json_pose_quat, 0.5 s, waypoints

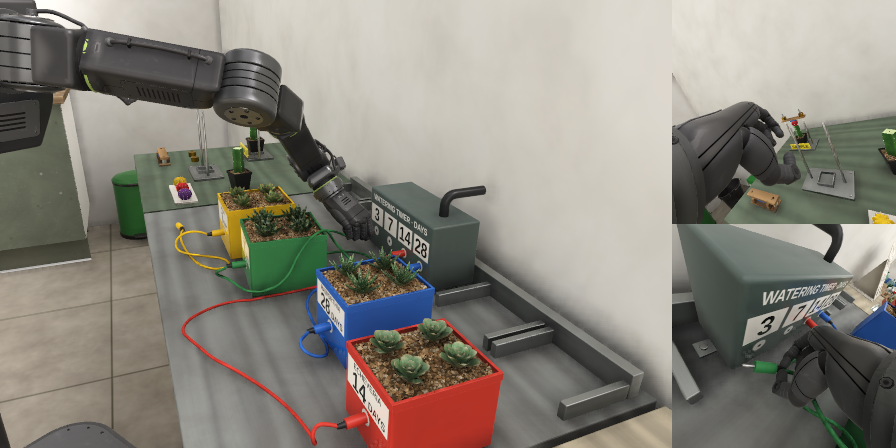R 539 -479 848, 28 -1 -96, -14 -99 -3, 0, tips 14 30 91, 16 44 92, 5 38 53, -8 35 47, -18 35 43. L 553 261 1071, 53 -33 -78, -84 -12 -53, 14, tips 14 -20 91, 14 -58 91, 5 -37 63, -8 -34 56, -18 -32 50. Base. Camera -306 -1021 1300, 75 54 -38, 59 -81 1
{"right": {"position": [0.539, -0.479, 0.848], "rotation": [0.003, -0.987, 0.070, -0.143], "gripper": 0.000, "thumb": [0.014, 0.030, 0.091], "index": [0.016, 0.044, 0.092], "middle": [0.005, 0.038, 0.053], "ring": [-0.008, 0.035, 0.047], "little": [-0.018, 0.035, 0.043]}, "left": {"position": [0.553, 0.261, 1.071], "rotation": [0.073, -0.673, 0.660, -0.326], "gripper": 0.014, "thumb": [0.014, -0.020, 0.091], "index": [0.014, -0.058, 0.091], "middle": [0.005, -0.037, 0.063], "ring": [-0.008, -0.034, 0.056], "little": [-0.018, -0.032, 0.050]}, "base": [0.000, 0.000, 0.000]}

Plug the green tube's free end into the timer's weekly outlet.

{"right": {"position": [0.591, -0.394, 0.856], "rotation": [0.007, -0.987, -0.020, -0.158], "gripper": 0.001, "thumb": [0.016, 0.040, 0.085], "index": [0.018, 0.034, 0.085], "middle": [0.005, 0.037, 0.054], "little": [-0.018, 0.034, 0.044]}, "left": {"position": [0.554, 0.261, 1.070], "rotation": [0.072, -0.673, 0.660, -0.326], "gripper": 0.015, "index": [0.015, -0.059, 0.092], "middle": [0.005, -0.037, 0.062], "ring": [-0.009, -0.034, 0.056], "little": [-0.018, -0.032, 0.049]}, "base": [0.000, 0.000, 0.001]}
